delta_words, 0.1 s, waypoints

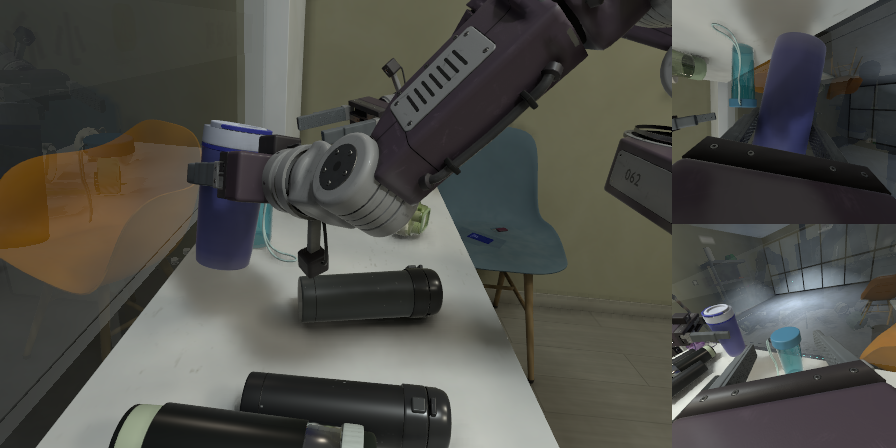R -23 168 791, -88 19 -44, -45 -1 89, 97. L -119 181 538, -58 26 77, -81 -20 -54, 78. Camera 371, 3 40 92, 100 -8 0

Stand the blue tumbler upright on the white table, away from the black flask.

R down 1 near 1 tipaway 0 L left 20 down 30 away 10 tipaway 11 ccw 11 tipright 4 close 10
